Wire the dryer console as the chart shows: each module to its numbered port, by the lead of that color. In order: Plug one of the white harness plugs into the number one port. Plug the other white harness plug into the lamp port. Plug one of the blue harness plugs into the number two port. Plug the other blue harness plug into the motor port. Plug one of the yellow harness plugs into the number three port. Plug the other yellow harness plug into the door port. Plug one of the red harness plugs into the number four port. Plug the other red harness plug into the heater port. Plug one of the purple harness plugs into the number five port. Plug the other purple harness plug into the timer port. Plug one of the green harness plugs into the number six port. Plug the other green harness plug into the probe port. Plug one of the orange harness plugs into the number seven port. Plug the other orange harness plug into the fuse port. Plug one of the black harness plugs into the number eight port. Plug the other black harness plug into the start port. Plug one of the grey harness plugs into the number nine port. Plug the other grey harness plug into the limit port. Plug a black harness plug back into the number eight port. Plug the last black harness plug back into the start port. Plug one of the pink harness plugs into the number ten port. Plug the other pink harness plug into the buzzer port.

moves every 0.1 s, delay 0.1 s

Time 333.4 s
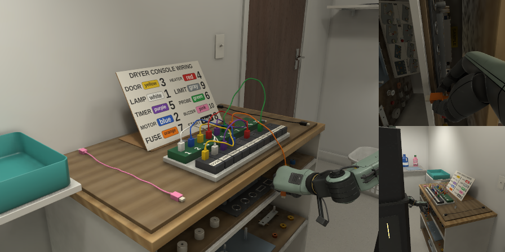C518 R581632484517563576410478538001t519541648i524571650m508552586r487549576e673561454

Rm500500496r500500497
Rt505533486m500500496r500500497
R502499499m500500496r500501497
R505497497500499501500
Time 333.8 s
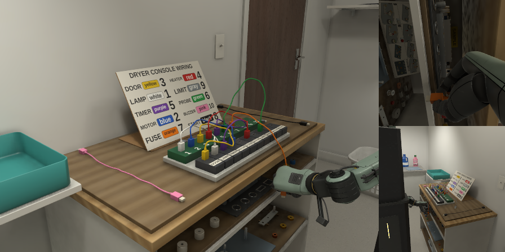C518 R581632484517563576410478538002t519541648i522571650m508552581r487549573e673561454

R510493492500497502500m500501497r500501497
R515489488500495503500
R516484486498494503500
R514477486496494502500m500501499r500502498
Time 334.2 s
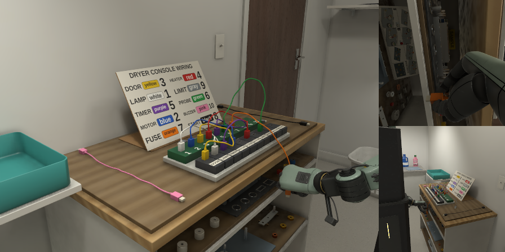C518 R585629480512564576409475534002t519541648i522571650m508553577r487550569e681562456

R508470488494494500500
R502466492491494499500
R497462494489494498500
R495457496489491498500
